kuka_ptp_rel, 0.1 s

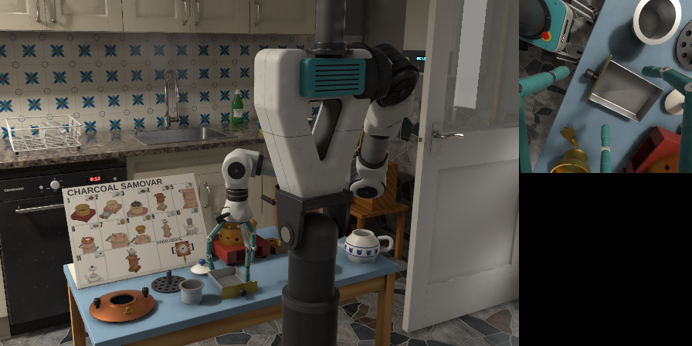R joints 31 28 -55 105 -139 99 -117, 385 -43 81, 1 1 -100, 99 -12 1, 124, tips 0 -68 199, 59 35 200, -59 34 200. Torso joints 480. Base. Camera -771 621 698, 82 -52 -25, -54 -84 1

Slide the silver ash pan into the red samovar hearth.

PTP_REL {A1 0.03, A2 0.06, A3 -0.04, A4 -0.09, A5 0.14, A6 -0.21, A7 -0.19}
GRIP(124.5)
